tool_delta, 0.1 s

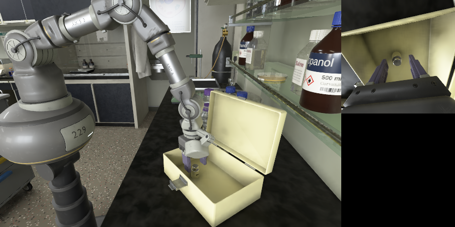R 74 432 575, 7 100 2, 87 -7 49, 58. Camera 489, -1 37 93, 100 4 0

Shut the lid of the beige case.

R497512451487497502500
